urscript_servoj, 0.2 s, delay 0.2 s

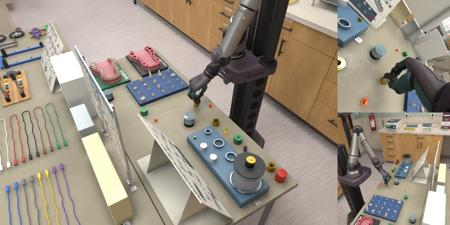R joints -84 27 -40 141 -100 16 140, 338 152 79, 1 -19 -98, 100 6 0, 13, tips 15 33 124, 23 60 125, 6 60 125, -10 42 57, -22 41 51. Torso joints 677. Base. Camera 792 1080 923, -23 -70 -67, -94 35 -5
servoj([-1.4605, 0.4745, -0.7039, 2.4594, -1.7395, 0.2750, 2.4371])
rq_move(221)
set_thumb([0.015, 0.033, 0.124])
set_index([0.023, 0.060, 0.125])
set_middle([0.006, 0.060, 0.125])
set_ring([-0.010, 0.042, 0.057])
set_little([-0.022, 0.041, 0.051])
set_torso([0.677])
set_base([0.000, 0.000, 0.0000])

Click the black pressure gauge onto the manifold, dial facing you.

servoj([-1.4952, 0.3528, -0.7273, 2.4202, -1.3787, 0.3364, 2.0077])
rq_move(254)
set_thumb([0.017, 0.054, 0.117])
set_index([0.022, 0.050, 0.121])
set_middle([0.005, 0.050, 0.120])
set_ring([-0.011, 0.042, 0.056])
set_little([-0.021, 0.041, 0.052])
set_base([0.000, 0.000, -0.0005])
